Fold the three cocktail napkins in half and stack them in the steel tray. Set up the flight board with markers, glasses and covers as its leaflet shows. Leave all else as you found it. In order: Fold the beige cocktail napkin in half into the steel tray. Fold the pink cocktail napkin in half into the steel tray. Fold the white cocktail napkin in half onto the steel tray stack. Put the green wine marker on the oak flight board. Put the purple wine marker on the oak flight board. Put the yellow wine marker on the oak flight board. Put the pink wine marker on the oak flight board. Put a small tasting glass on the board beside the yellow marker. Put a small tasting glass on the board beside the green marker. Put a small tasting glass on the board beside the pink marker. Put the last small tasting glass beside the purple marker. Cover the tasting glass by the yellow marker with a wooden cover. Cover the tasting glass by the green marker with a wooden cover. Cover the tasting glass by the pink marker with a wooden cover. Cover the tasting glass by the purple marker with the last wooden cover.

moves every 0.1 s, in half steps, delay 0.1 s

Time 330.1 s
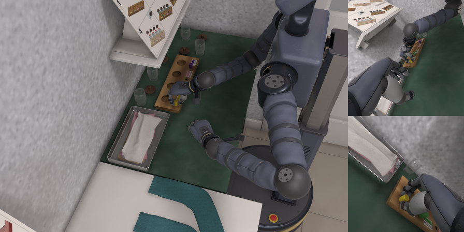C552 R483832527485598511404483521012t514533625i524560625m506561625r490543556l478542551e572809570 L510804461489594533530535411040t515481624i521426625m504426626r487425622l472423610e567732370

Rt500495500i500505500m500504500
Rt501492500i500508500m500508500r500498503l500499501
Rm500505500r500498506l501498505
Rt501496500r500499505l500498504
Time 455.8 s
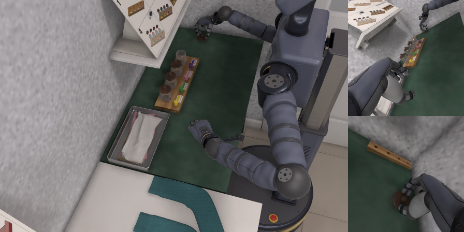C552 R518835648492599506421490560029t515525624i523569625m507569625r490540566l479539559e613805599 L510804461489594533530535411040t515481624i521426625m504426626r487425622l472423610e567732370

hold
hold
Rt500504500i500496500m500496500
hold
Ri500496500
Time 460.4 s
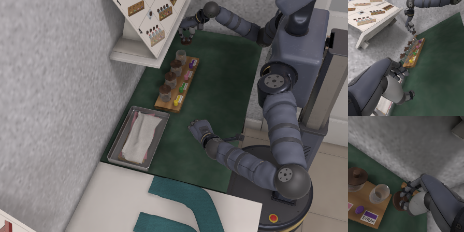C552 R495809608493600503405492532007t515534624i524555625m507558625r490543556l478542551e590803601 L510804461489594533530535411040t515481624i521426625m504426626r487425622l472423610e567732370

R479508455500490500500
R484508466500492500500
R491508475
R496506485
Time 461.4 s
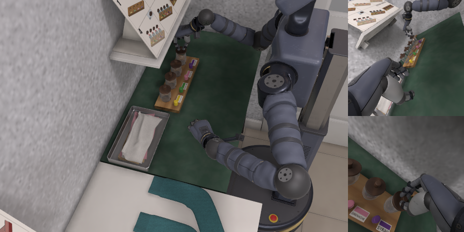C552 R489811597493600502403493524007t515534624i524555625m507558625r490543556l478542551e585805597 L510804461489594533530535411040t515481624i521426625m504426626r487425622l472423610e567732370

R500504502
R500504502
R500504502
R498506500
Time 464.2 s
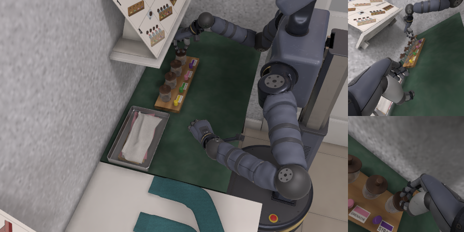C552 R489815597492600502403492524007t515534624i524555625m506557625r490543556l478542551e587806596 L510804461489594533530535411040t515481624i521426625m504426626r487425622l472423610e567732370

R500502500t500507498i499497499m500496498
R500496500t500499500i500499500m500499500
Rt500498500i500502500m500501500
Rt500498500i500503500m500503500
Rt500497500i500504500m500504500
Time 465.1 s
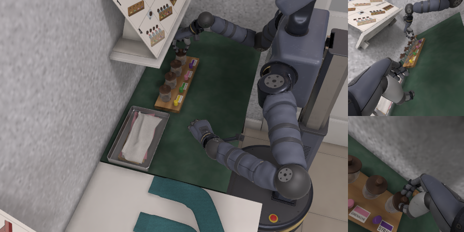C552 R489815597493600502403493524023t515527624i524565625m506566625r490541558l478540553e586805596 L510804461489594533530535411040t515481624i521426625m504426626r487425622l472423610e567732370

R500492500t500490500i500511500m500511500r500501505l500500502
R502484500t500482500i500519500m500519500l500501503
R502474500t500475500i500525500m500524500
R506466501t500480500m500519500r500500502l500500503
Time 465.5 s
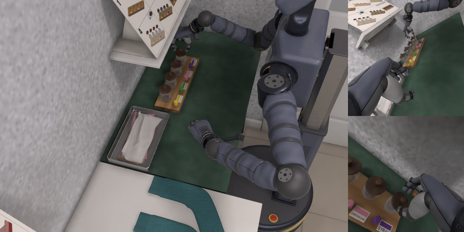C552 R489813597493600502403493524049t515515624i524579625m506580625r490541564l478540557e586805597 L510804461489594533530535411040t515481624i521426625m504426626r487425622l472423610e567732370

R520466502500502502500
R538472504502504504500r500499501
R552480504502504504500r500499501
R556488504501504506500
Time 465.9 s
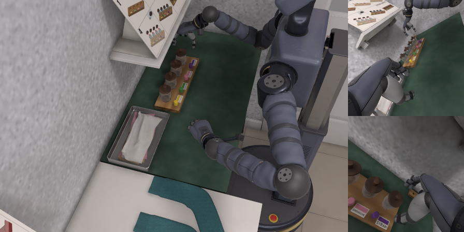C552 R494806598491600503404490526080t515499624i524594625m506594625r490541565l478539559e587805598 L510804461489594533530535411040t515481624i521426625m504426626r487425622l472423610e567732370

R556494504501504506500
R556496504501504506500
R556496504501502506500
R556498504503502506500
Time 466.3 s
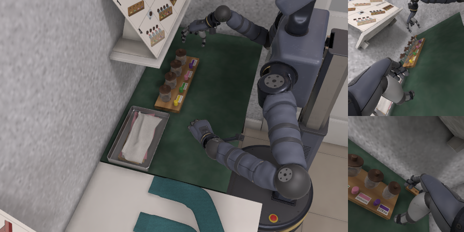C552 R506804598486599504405485528080t515499624i524594625m506594625r490540566l478539559e599806599 L510804461489594533530535411040t515481624i521426625m504426626r487425622l472423610e567732370

R548500503501502506500
R540502502502502504500
R530500501502500504500
R520500502
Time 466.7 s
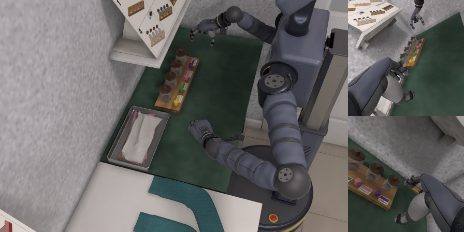C552 R516804599482598506406481529080t515499624i524594625m506594625r490540566l478539559e612806598 L510804461489594533530535411040t515481624i521426625m504426626r487425622l472423610e567732370

R510500501
R504500500
R500500500500502500500
hold
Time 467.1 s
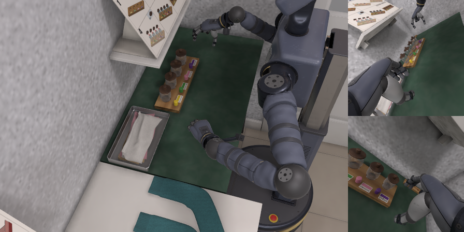C552 R518804599481598506406480529080t515499624i524594625m506594625r490540566l478539559e616806597 L510804461489594533530535411040t515481624i521426625m504426626r487425622l472423610e567732370

R500500500500500500500
hold
hold
hold
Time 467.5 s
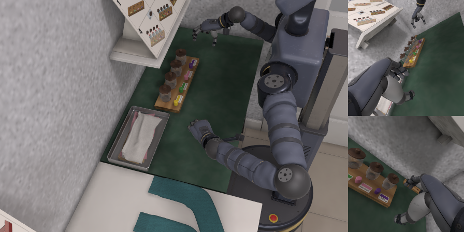C552 R518804599481598506407480529080t515499624i524594625m506594625r490540566l478539559e616806597 L510804461489594533530535411040t515481624i521426625m504426626r487425622l472423610e567732370

hold
hold
hold
hold
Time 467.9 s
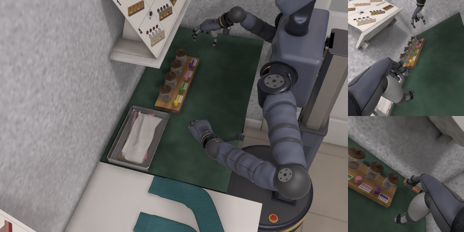C552 R518804599481598506407480529080t515499624i524594625m506594625r490540566l478539559e616806597 L510804461489594533530535411040t515481624i521426625m504426626r487425622l472423610e567732370

done
